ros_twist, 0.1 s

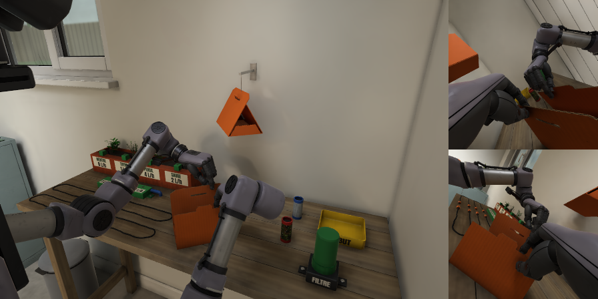R 600 -18 97, 15 43 -89, 54 72 44, 0, tips 15 38 124, 21 58 126, 5 45 66, -12 42 58, -27 39 53. L 661 56 133, 2 -50 -87, -10 86 -50, 0, tips 14 -44 124, 21 -55 126, 5 -44 66, -12 -42 58, -27 -39 53. Base. Camera 34 -374 549, 80 48 -36, 51 -86 -2

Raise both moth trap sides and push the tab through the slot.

right_twist: {linear: {x: -0.021, y: -0.021, z: 0.002}, angular: {x: 0.03, y: -0.08, z: 0.00}}
right_gripper: {position: 0.012}
right_thumb: {thumb_x: 0.000, thumb_y: -0.045, thumb_z: 0.000}
right_index: {index_x: 0.005, index_y: 0.019, index_z: -0.002}
right_middle: {middle_x: 0.000, middle_y: -0.005, middle_z: 0.025}
right_ring: {ring_x: -0.001, ring_y: -0.005, ring_z: 0.025}
right_little: {little_x: -0.003, little_y: -0.006, little_z: 0.034}
left_twist: {linear: {x: 0.000, y: 0.000, z: 0.000}, angular: {x: 0.00, y: 0.00, z: 0.00}}
left_gripper: {position: 0.000}
left_thumb: {thumb_x: 0.012, thumb_y: 0.005, thumb_z: 0.000}
left_index: {index_x: 0.000, index_y: 0.000, index_z: 0.000}
left_middle: {middle_x: 0.000, middle_y: 0.000, middle_z: 0.000}
left_ring: {ring_x: 0.000, ring_y: 0.000, ring_z: 0.000}
left_little: {little_x: -0.001, little_y: -0.010, little_z: -0.007}
cmd_vel: {linear: {x: 0.000, y: 0.000}, angular: {z: 0.00}}
